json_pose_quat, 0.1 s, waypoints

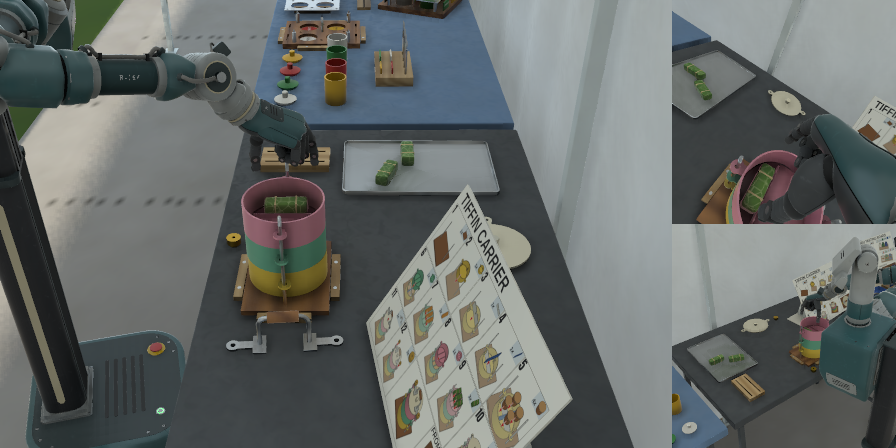R 436 -360 227, 6 21 -98, 99 -14 3, 57, tips 15 -2 125, 15 95 125, 6 44 74, -10 40 66, -22 39 59. Base. Camera 268 -1442 867, 19 80 -58, 97 -24 -1
{"arm": {"position": [0.436, -0.360, 0.227], "rotation": [0.061, -0.749, -0.653, -0.092], "gripper": 0.057, "thumb": [0.015, -0.002, 0.125], "index": [0.015, 0.095, 0.125], "middle": [0.006, 0.044, 0.074], "ring": [-0.010, 0.040, 0.066], "little": [-0.022, 0.039, 0.059]}, "base": [0.000, 0.000, 0.000]}

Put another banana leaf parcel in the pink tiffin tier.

{"arm": {"position": [0.468, -0.326, 0.243], "rotation": [0.045, -0.710, -0.697, -0.087], "index": [0.015, 0.097, 0.125], "ring": [-0.010, 0.041, 0.065], "little": [-0.021, 0.039, 0.058]}, "base": [0.001, 0.000, 0.001]}
